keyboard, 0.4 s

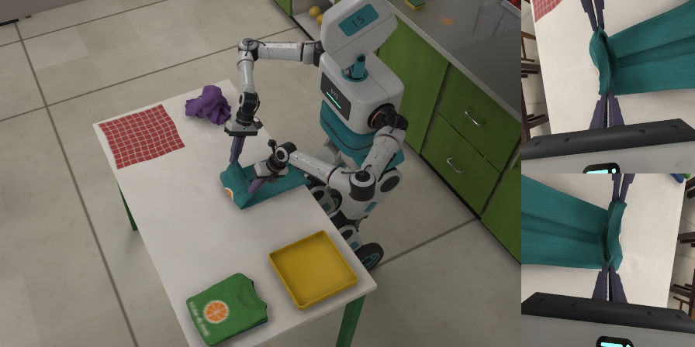R -119 1663 1451, -25 88 -39, -82 -41 -40, 5. L -42 1661 1297, -48 88 4, 81 42 40, 4. Base. Camera 2557, 0 77 64, 100 1 0

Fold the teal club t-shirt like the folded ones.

R> z2 L> x4 B -109 0 0.0
